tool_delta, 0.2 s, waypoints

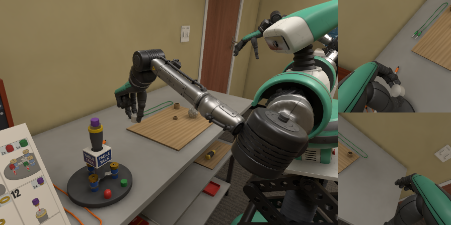R 422 196 1252, 0 100 0, -82 0 57, 96, tips 15 -12 123, 21 106 124, 4 106 125, -13 107 122, -28 104 102. L -93 305 661, 1 100 0, 61 0 -80, 22, tips 15 -26 124, 24 -63 125, 7 -63 125, -10 -42 56, -22 -42 51. Base. Camera 496, 2 40 92, 100 -4 0

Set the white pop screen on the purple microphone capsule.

R500500500 L456507472500500485485t501491498i499504499m500504498r500500500l501501501 B500500500
